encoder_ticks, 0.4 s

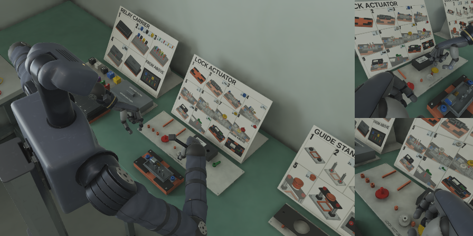R joints 34 22 -60 91 48 -48 28, 483 46 58, -23 37 -90, 85 53 0, 8, tips 18 30 106, 18 64 108, 6 43 75, -10 40 66, -22 40 60. L joints 5 81 -47 125 55 -13 50, 365 216 122, -10 -58 -81, -98 17 0, 14, tips 15 -26 125, 15 -67 126, 7 -44 74, -10 -40 66, -21 -39 60. Torso joints 846. Camera -113 -804 1388, 38 56 -73, 82 -57 -1
2434,2304,1370,3088,2591,1498,2364,8,18,30,106,18,64,108,6,43,75,-10,40,66,-22,40,60,2106,2968,1509,3471,2674,1896,2621,14,15,-26,125,15,-67,126,7,-44,74,-10,-40,66,-21,-39,60,846

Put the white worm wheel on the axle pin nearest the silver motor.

2447,2260,1352,3030,2579,1513,2338,9,18,30,106,18,64,108,6,43,75,-10,40,67,-21,40,60,2121,2977,1493,3466,2713,1906,2588,13,16,-27,125,15,-67,126,7,-44,73,-10,-40,66,-21,-39,60,846
